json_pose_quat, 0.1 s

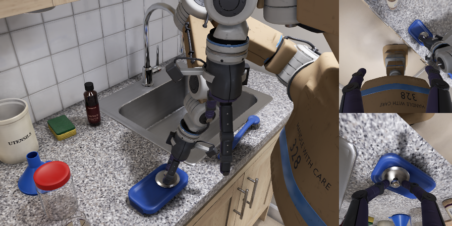R 357 -204 218, 32 -7 -95, 22 97 0, 25, tips 0 -21 145, 0 21 146. L 283 -14 496, 0 0 -100, 0 -100 0, 126, tips 0 75 146, 0 -74 147. Camera 390 399 832, -5 -82 -57, -100 5 1
{"right": {"position": [0.357, -0.204, 0.218], "rotation": [0.165, 0.111, 0.980, -0.018], "gripper": 0.025, "thumb": [0.000, -0.021, 0.145], "index": [0.000, 0.021, 0.146]}, "left": {"position": [0.283, -0.014, 0.496], "rotation": [0.002, -1.000, 0.000, 0.001], "gripper": 0.126, "thumb": [0.000, 0.075, 0.146], "index": [0.000, -0.074, 0.147]}}

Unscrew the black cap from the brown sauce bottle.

{"right": {"position": [0.358, -0.204, 0.222], "gripper": 0.037, "thumb": [0.000, -0.031, 0.145], "index": [0.000, 0.030, 0.146]}, "left": {"rotation": [0.001, -1.000, 0.000, 0.001]}}
